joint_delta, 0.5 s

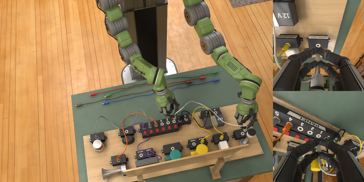R joints -18 13 26 85 143 123 37, 599 -5 115, 37 22 -90, -50 86 0, 0, tips 18 -4 145, 18 5 146, -18 8 146, -18 -7 146. L joints 13 42 19 47 150 107 44, 735 324 122, 35 0 -94, 0 100 0, 0, tips 18 3 145, 18 -5 147, -18 -9 147, -18 6 147. Torso joints 686. Base. Camera 1218 -197 1496, -49 3 -87, 19 98 -8

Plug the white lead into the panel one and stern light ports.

R501492467495538435533501t500532477i500456462m500455464r500545462 L499490467497530433528500t500468477i500546459m500547460r500454460 B500500500
